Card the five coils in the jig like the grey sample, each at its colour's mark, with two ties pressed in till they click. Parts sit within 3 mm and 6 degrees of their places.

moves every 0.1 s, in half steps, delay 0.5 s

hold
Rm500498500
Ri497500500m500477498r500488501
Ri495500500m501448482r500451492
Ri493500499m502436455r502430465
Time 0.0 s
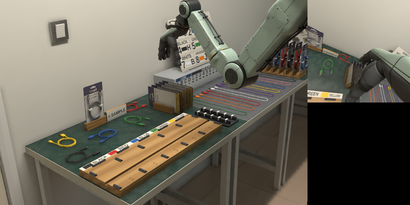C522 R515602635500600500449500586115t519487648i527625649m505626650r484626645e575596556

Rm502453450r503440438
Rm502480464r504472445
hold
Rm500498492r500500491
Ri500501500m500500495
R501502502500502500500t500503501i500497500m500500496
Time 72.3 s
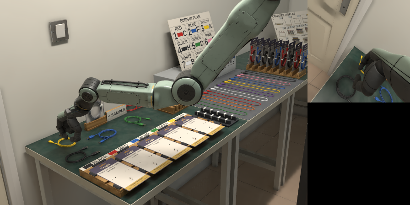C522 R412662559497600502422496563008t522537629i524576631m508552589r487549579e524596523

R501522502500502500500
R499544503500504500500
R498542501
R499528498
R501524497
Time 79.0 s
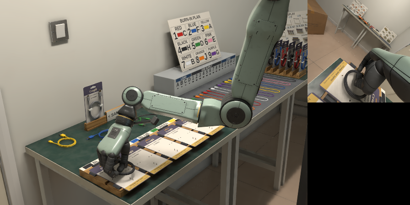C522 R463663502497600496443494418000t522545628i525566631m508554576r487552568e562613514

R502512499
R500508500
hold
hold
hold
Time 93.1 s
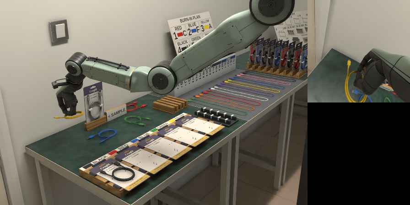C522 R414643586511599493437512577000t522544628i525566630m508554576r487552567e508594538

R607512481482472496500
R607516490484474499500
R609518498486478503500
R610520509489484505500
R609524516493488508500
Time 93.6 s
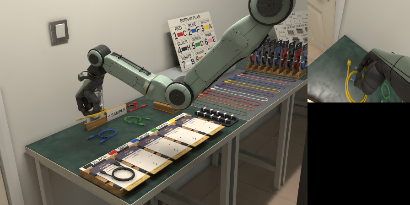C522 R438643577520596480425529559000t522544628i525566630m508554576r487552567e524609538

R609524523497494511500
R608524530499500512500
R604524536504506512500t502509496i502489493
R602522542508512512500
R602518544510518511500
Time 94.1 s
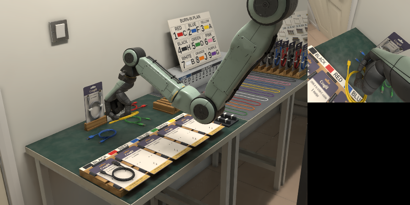C522 R468648577519595475414528542000t522544628i525566630m508554576r487552567e547622536

R598516546511522508500
R598514546513524504500
R598512546515528503500
R599508544517530502500
R601504543518530500500
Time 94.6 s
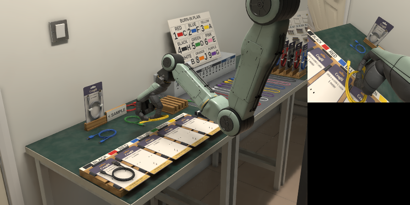C522 R496654588505598479415515550000t523544628i527566630m508554576r487552567e569630526

R602504540517532498500
R600504536517532498500
R582516528514526497500
R552534518510518497500
R525532510
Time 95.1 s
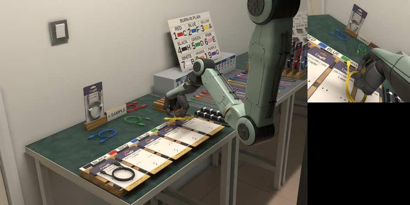C522 R524656601496600493430502572000t523544628i527566630m508554576r487552567e581632513

R508516503503502496500
hold
hold
R498500501502502499500
R498508501500508500500
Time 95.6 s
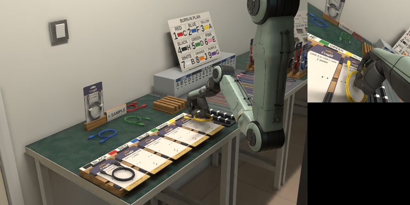C522 R542662608496600504446495584000t523544628i527566630m508554576r487552567e584632503

R499518503500512500500
R499520503500508500500
R500518500500504500500
R500516500
R500514500
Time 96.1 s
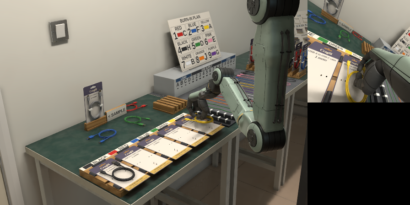C522 R542663608497600505449495586000t523544628i527566630m508554576r487552567e584632502

R500508500
hold
R500500500
hold
Rt502507498i501491495
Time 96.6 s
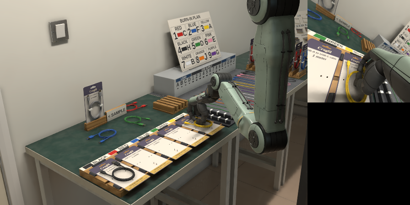C522 R542668608497600505452495588000t523544628i527566630m508554576r487552567e585632501

Rt501502499i500497498
Rt500499500i499500500
Ri500501500
Ri500501500
Rt500499500i500501500
Rt500497499i500503499
Rt500492501i499509499m500499504r500498503
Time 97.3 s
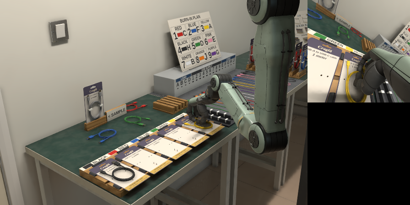C522 R542669609497600505452494588000t523543628i527566631m508554576r487552567e585632501

Rt500494500i498508500m500500507r500497507
Rt500497501m500500507r500497508
Rt500501500i498501500m500500507r500498508
Ri499500500m500499506
Rm500499505r500500503
Rr500500502
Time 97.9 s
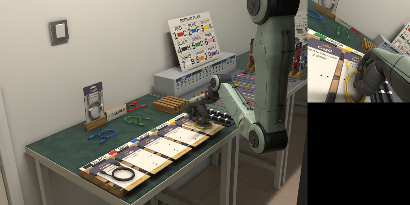C522 R542668609497600505452494588008t522536628i526574630m508553580r487550570e585632501

R500496500
R500470500m500500501
R496444505
R471446522
R446462544498502501500
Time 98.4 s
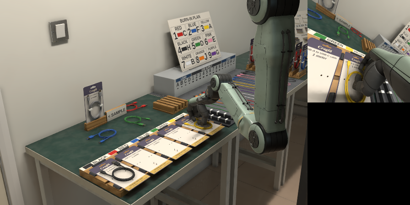C522 R542668609497600505452494588008t522537628i524576630m508552588r487548579e585632501

R426480558
R418494564
R415500566500502500500
R415500566
R417500565
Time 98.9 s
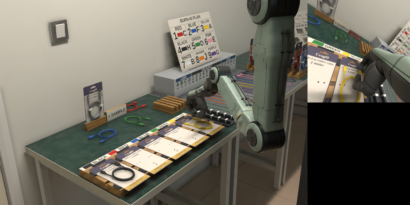C522 R536658613497600505453494588008t522537628i524576630m508552590r487548580e582632510

R418500567
R416500568
R417500565
R417500565
R417502565501498502500
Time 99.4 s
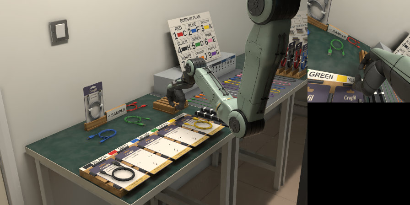C522 R515657630498600504454496589008t522537628i524576630m508552590r487548580e570629533

R420502564503498501500
R423500560
R433502553504498503500
R442506545
R450512542503498501500
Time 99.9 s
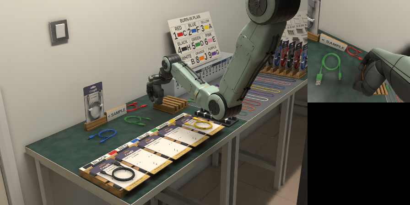C522 R489657650498600503454496589008t522537628i524576630m508552590r487548580e554618553

R461524534
R475542522
R489538510
hold
R502502499
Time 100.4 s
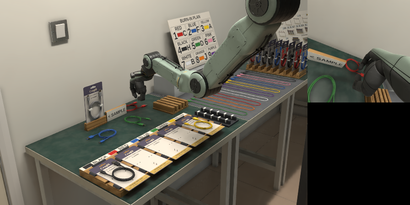C522 R471659665498600504452496588008t522537628i524576630m508552590r487548580e540602568

hold
R500502500
hold
R500508500
R502528499
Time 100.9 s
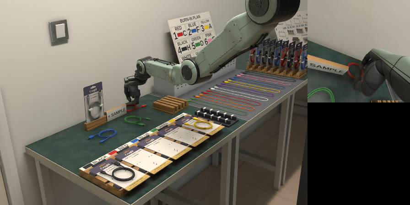C522 R468665668498600504452495588008t522537628i524576630m508552590r487548580e537597572

R503542501
R503538501
R500528500
R500522500
R500516500
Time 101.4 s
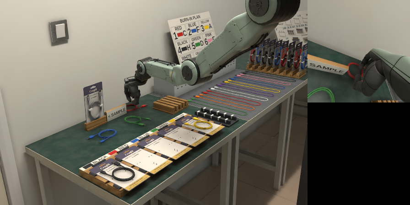C522 R468668668497600504452495588008t522537628i524576630m508552590r487548580e537596572

R502510499
hold
Rt500500501
hold
Rt500501501i500498500
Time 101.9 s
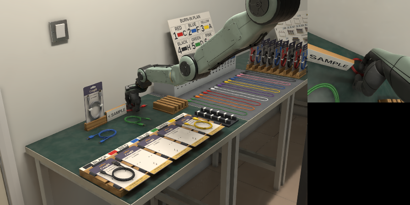C522 R468675668497600505452495588008t522537628i524576630m508552590r487548580e535592575

Rt499504500i500495500
hold
Rt500503500i501495500
Rt500502500i500495500
hold
Rt500503500i500495500
Rt500503500i500500501
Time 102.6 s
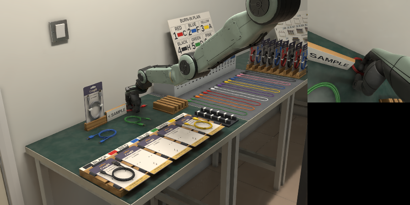C522 R468676668497600505452495588003t522540628i524572630m508552590r487548580e535592575

Rt501500500i500499500
Rt501504497i501496497m500500498r500501498
Rt502508496i502491495m500499496r500500496
Rt501510495i502490494
Rm500500496r500500496
Rt501510496i502490495m500500496r500500497
Rm500500496r500500497
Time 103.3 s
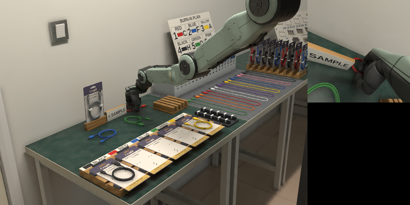C522 R468676668497600505452495588000t522543628i525567631m508552590r487548580e535592575

Rm500500496r500501497
hold
Rm500500496r500501497
hold
Ri501489494m500501497r500501497
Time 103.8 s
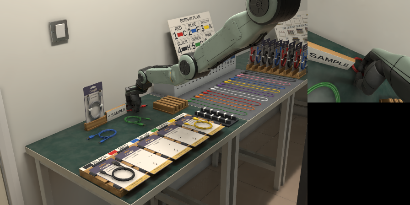C522 R468676668497600505452495588000t523544627i526566630m508552583r487549574e535592575

hold
R499494498
R498466501m500501499r500501499
R499438498500498500500
R502426490500496500500
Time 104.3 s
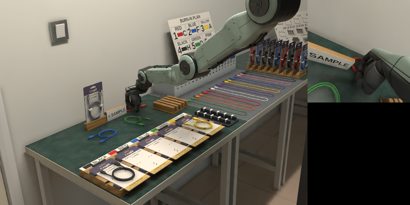C522 R468676668497600505452495588000t523544627i526566630m508552578r487550570e535592575

R506430481499494498500
R508450462497488499500
R510472441495480498500
R514484423494476496500
R517490410493472495500
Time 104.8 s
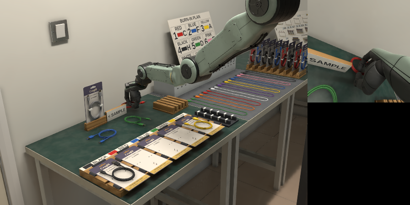C522 R468667667497600505451495587000t522544628i527566630m508554576r487551567e538599571

R519498400490468494500
R518500396490468494500
R518502396491468496500
R518502396491466496500
R519500398492464497500
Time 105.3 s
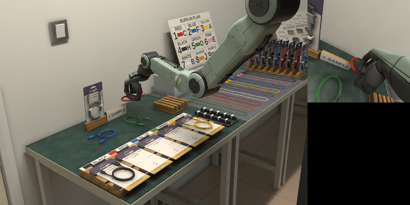C522 R471657652499600502438498578000t522544628i527566631m508554576r487551567e546611559

R520500400493462499500
R519500402493462499500
R519500405496464500500
R517502406496464500500
R519502405494462501500
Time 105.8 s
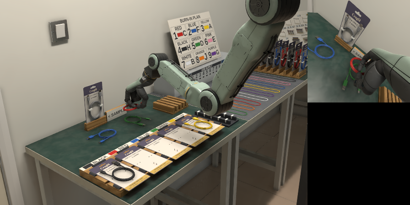C522 R477657623503600496417505555000t522544628i527566631m508554576r487551567e554621545

R519500405495462503500t502509496
R518500408496464502500
R517500410497464504500
R516500413498462505500
R516500413498462505500
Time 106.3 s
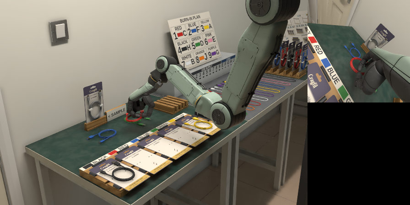C522 R483657593505600495402506519000t522544628i527566631m508554576r487551567e562627533

R517500415498464505500
R518502417498464505500
R518502417501464506500
R516502418501464506500
R516502418499464507500
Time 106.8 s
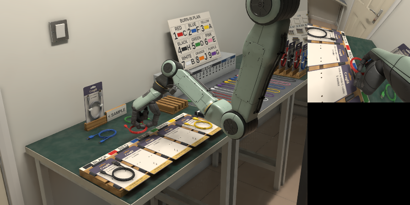C522 R487657570503600496401502487000t522544628i527566631m508554576r487551567e570631522

R515512425498468505500
R510530450499478503500t503509496
R504536473499488503500
R502522490
hold
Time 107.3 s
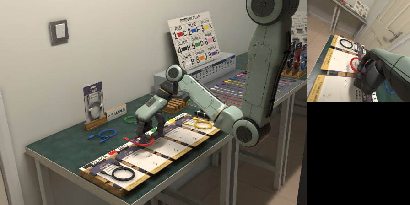C522 R492657547498600498411497454000t523544628i527566631m508554576r487551567e578632513

hold
R500500500
R500504500
R496514500
R496520500
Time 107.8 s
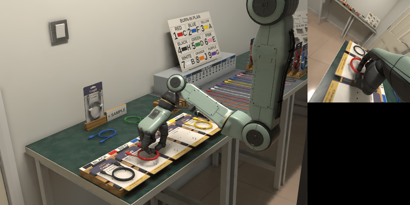C522 R494663537495600497419495442000t523544628i527566631m508554576r487551567e582632509

R496518502
R498514501
R500514500
R502512499
hold
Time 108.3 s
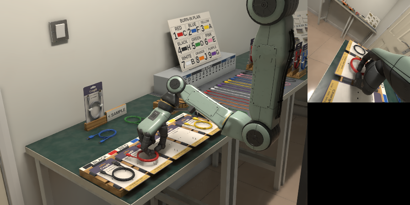C522 R493665537496600497419495442000t523544628i527566631m508554576r487551567e582632509

hold
Rt502508497i500491494
Rt501503499i500496498
Rt500499500i501500500
Ri501501500
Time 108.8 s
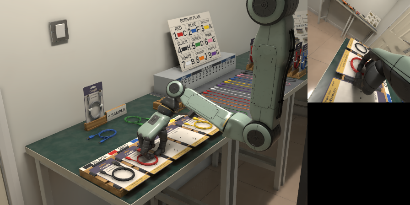C522 R493669538496600497419495442000t524544628i527566631m508554576r487551567e583632509

hold
Rt500499500i500501500
Rt500498500i500502500
Rt500493501i500508500m500499503r500499502
Rt499493500i498509499m500499507r500499506
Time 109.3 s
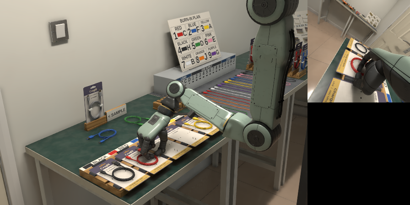C522 R493668538496600497419495442000t523542628i527567631m508554576r487551567e583632509

Rt499496500i497506500m500500507r500498509
Rt499500500m500500507r500498508
Rm500500507r500499506
hold
Rr500500502
R498498501m500500501
R498476501
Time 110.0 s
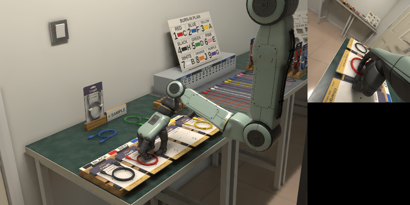C522 R493668538496600497419495442010t523536628i524576631m508553583r487549575e583632509

R500448500m500500501
R497444511500510496500
R491456527499522489500
R487474536497528486500
R484492540496532484500
